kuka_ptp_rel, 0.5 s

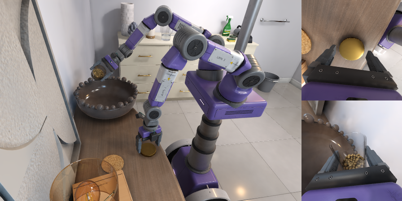R joints 2 56 -24 84 110 38 -12, 689 -213 215, 77 39 -50, 63 -35 70, 78. L joints -5 60 -21 104 -3 15 105, 443 207 33, 1 -1 -100, -95 -31 -1, 94. Torso joints 327. Camera 587 826 725, -18 -81 -56, -98 17 7

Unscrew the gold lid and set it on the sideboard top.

R: PTP_REL {A1 -4.38, A2 2.34, A3 -6.60, A4 1.73, A5 5.77, A6 4.23, A7 -29.82}
R: GRIP(68.2)
L: PTP_REL {A1 8.52, A2 -18.81, A3 7.65, A4 12.09, A5 -1.27, A6 -4.16, A7 -0.68}
SET_torso({t1 -0.9})
